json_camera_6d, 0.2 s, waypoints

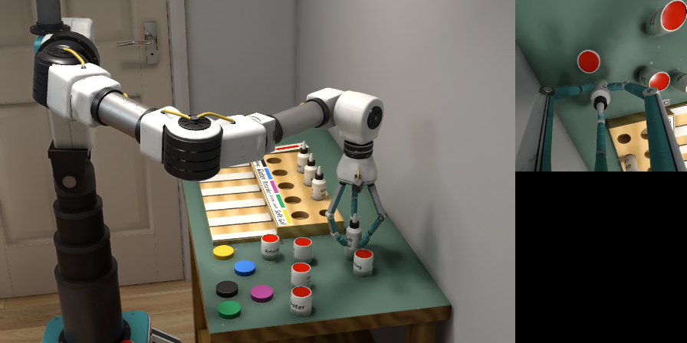R 207 147 1541, 1 90 43, -81 -25 54, 29, tips 0 -22 198, 17 10 198, -18 11 198. Base. Camera 842, -1 -90 -43
{"arm": {"position": [0.207, 0.147, 1.541], "rotation": [-0.592, 0.349, -0.726, -0.806, -0.247, 0.538], "gripper": 0.029, "thumb": [0.000, -0.022, 0.198], "index": [0.017, 0.010, 0.198], "middle": [-0.018, 0.011, 0.198]}, "base": [0.000, 0.000, 0.000]}

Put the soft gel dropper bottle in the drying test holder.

{"arm": {"position": [0.207, 0.145, 1.541], "rotation": [-0.592, 0.350, -0.726, -0.806, -0.247, 0.538], "gripper": 0.013, "thumb": [0.000, -0.008, 0.195], "index": [0.002, 0.001, 0.193], "middle": [-0.003, 0.002, 0.193]}, "base": [0.000, 0.000, 0.000]}
